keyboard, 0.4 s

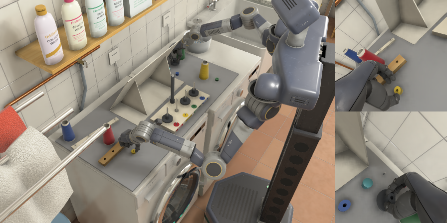R 46 1183 1657, 0 100 -1, -90 0 44, 14, tips 15 32 124, 24 61 125, 6 62 125, -9 40 59, -21 40 54. L -157 1183 982, 1 100 1, 69 0 -72, 30, tips 15 -24 124, 24 -69 125, 7 -70 126, -10 -40 66, -21 -39 59. Base. Camera 1229, 0 70 72, 100 0 0

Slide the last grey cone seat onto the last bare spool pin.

R> d34 r38 s67 q1 x14 ring 0 1 -1 little 0 1 -2
